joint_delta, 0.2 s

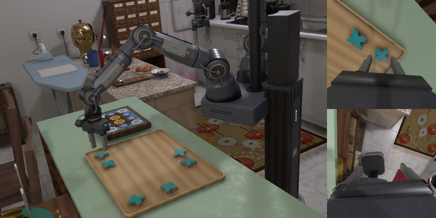R joints -4 9 11 102 -22 76 21, 397 -202 317, 0 0 -100, 0 -100 0, 110. L joints 41 48 -33 65 18 55 28, 340 674 56, 0 0 -100, 99 13 0, 55. Torso joints 531. Base. Camera -731 1443 694, 62 -69 -36, -77 -63 -11

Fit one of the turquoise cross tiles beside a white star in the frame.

L505515505500504484499500 B500500500
